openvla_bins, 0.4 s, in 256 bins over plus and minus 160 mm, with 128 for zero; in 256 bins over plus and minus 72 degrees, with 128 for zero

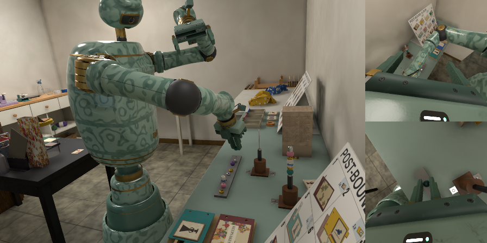R 213 97 984, 36 76 53, 73 12 -67, 17. L 44 -261 843, 17 74 -65, -97 26 4, 110. Base. Camera 1232, -11 -96 -27

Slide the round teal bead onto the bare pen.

137 78 75 129 138 131 31 128 128 128 128 128 128 255 128 128 128
